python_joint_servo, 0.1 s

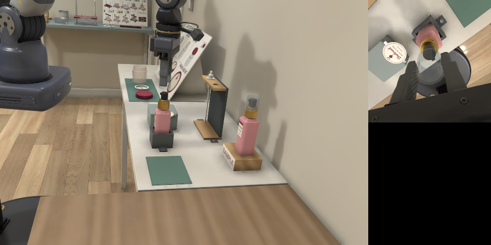R joints 20 38 79 0 63 -9, 517 -168 199, 0 -1 -100, -19 -98 1, 33. Torso joints 539. Base. Camera 533 -1089 464, 5 92 -39, 100 -1 9
arm.servo_j([0.350, 0.658, 1.379, -0.007, 1.103, -0.153])
arm.gripper.move(0.033)
torso.move(0.539)
base.move(0.000, 0.000, 0.000)

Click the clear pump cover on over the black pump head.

arm.servo_j([0.350, 0.660, 1.376, -0.006, 1.104, -0.154])
arm.gripper.move(0.000)
